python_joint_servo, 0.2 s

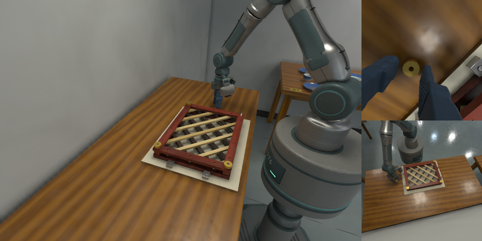R joints 54 36 113 5 35 -59, 327 -382 32, 0 9 -100, -1 100 9, 38. Torso joints 202. Base. Camera 571 570 576, -3 -83 -56, -100 3 2
arm.servo_j([0.938, 0.631, 1.972, 0.091, 0.608, -1.022])
arm.gripper.move(0.038)
torso.move(0.202)
base.move(0.000, 0.000, 0.000)

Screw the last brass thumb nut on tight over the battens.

arm.servo_j([0.937, 0.654, 1.975, 0.097, 0.578, -1.026])
